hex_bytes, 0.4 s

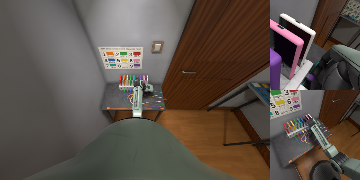R 134 831 578, -6 97 22, 99 3 14, 2, tips 20 41 130, 25 70 132, 8 54 76, -13 51 68. Base. Camera 1644, 0 82 58, 100 0 0

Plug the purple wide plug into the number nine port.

8117FC807800800800FF6800800800800800800800800800800800800804800800
